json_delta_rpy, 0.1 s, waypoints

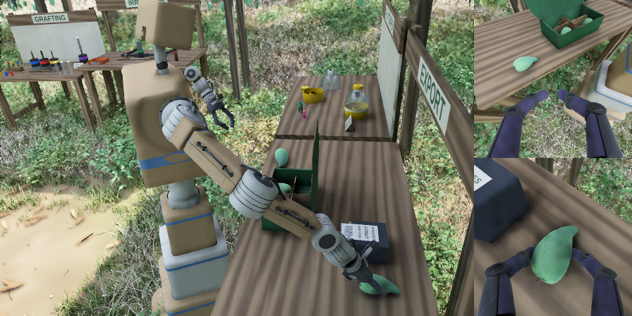R 456 -585 31, 56 8 -82, 14 -99 0, 53, tips 0 -35 146, 0 35 146. L 288 341 183, 33 -64 -69, -88 -47 0, 14, tips 0 15 146, 0 -15 147. Base. Camera -62 -1249 921, 20 85 -49, 96 -28 -9

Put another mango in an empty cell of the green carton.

{"right": {"position": {"x": -4.2, "y": 3.4, "z": 31.2}, "rotation": {"roll": -0.4, "pitch": 1.4, "yaw": 9.2}, "grip": 0.31, "thumb": {"thumb_x": 0.0, "thumb_y": 11.8, "thumb_z": -2.1}, "index": {"index_x": 0.0, "index_y": -18.4, "index_z": -4.0}}, "left": {"position": {"x": 0.0, "y": 0.7, "z": -0.3}, "rotation": {"roll": -0.2, "pitch": 0.1, "yaw": 0.0}, "index": {"index_x": 0.0, "index_y": -0.7, "index_z": 0.1}}, "base": {"forward": 0.5, "left": 0.6, "turn_left": 0.0}}
